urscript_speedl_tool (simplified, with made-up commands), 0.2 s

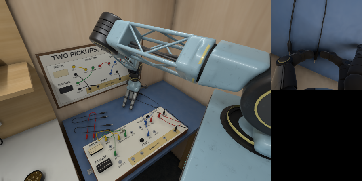R 2 720 882, 0 100 0, -42 -1 -91, 18, tips 0 -21 158, 30 124 157, 0 20 160, -30 123 159. Base. Camera 724, 1 59 81, 100 -2 0

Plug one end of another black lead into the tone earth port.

speedl(in_tool([0.004, 0.001, 0.006, 0.00, 0.00, 0.00]), a=5)
rq_move(241)
set_thumb([0.000, 0.022, -0.003])
set_index([0.000, 0.000, 0.000])
set_middle([0.000, -0.022, 0.000])
set_ring([0.000, 0.000, 0.000])
set_base([0.000, 0.000, 0.00])
